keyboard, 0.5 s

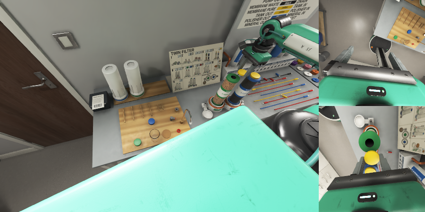R 446 434 506, 0 100 -1, -24 1 97, 44. L -420 201 117, 0 100 0, 90 0 43, 110. Base. Head -25 57. Camera 750, 0 84 55, 100 0 0

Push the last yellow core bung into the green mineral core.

R> a35 f5 s9 x9
